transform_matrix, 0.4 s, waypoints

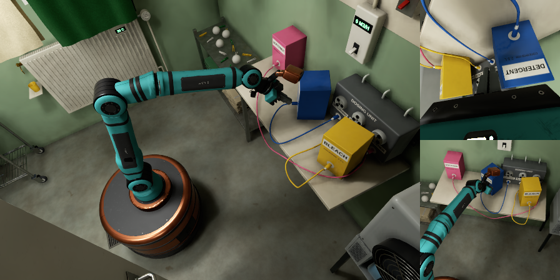R 881 -2 966, 69 -18 -70, 26 97 0, 2. Base. Camera 581 -788 1888, -6 59 -80, 97 -15 -19
matrix: -0.678 0.256 0.689 0.881 0.179 0.967 -0.184 -0.002 -0.713 -0.001 -0.701 0.966; gripper: 0.002
base: 0.000 0.000 0.000

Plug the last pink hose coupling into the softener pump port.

matrix: -0.554 0.378 0.742 0.904 0.222 0.926 -0.306 0.124 -0.802 -0.005 -0.597 0.958; gripper: 0.006
